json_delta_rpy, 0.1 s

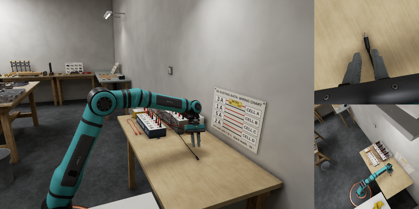R 813 -162 74, -18 -42 -89, -92 39 0, 21. Camera 77 -890 619, 51 81 -28, 85 -53 1

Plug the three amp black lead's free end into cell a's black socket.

{"arm": {"position": {"x": -2.2, "y": -5.3, "z": -11.0}}}
